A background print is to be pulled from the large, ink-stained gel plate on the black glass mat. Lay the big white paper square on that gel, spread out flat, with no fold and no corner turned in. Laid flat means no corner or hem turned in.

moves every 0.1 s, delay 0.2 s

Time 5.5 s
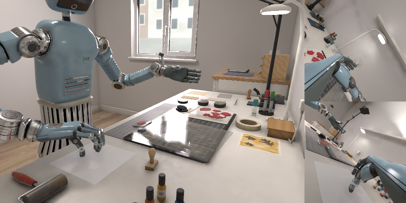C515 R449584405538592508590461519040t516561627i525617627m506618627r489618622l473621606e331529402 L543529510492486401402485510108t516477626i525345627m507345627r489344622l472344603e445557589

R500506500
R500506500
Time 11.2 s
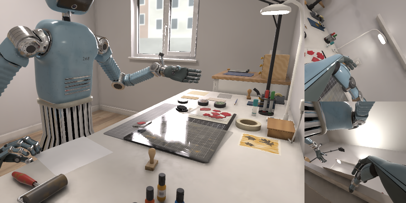C515 R399596413592537513536407505041t516560627i525617627m506618627r489618622l473621606e329559443 L543529511492486401402485510108t516477626i525345627m507345627r489344622l472344603e445557590

hold
hold
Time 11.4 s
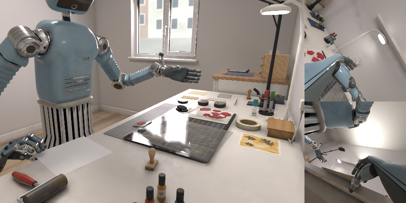C515 R401594413592537513537407506041t516560627i525617627m506618627r489618622l473621606e327558444 L543529511492486401402485510108t516477626i525345627m507345627r489344622l472344603e445557589

Rt501503500i500497500
Rt501508501i502490500
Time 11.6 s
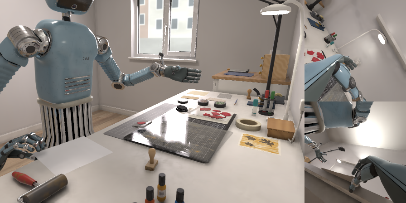C515 R401593413592538513537407506041t516560627i525617627m506618627r489618622l473621606e327558445 L543529510492486401402485510108t516477626i525345627m507345627r489344622l472344603e445557589

Rt502512500i501488498
Rt502512499i500488498
